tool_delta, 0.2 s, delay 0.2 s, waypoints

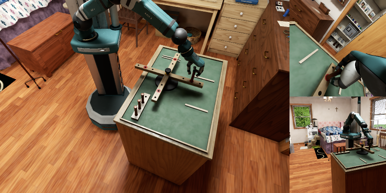R 270 624 639, 0 100 -2, 90 -1 -43, 16, tips 15 25 124, 15 69 125, 6 44 69. Base. Camera 767, -1 79 61, 100 1 0

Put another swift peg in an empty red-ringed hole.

R500500485500500500501t500500500i500500500m500500506 B501500500
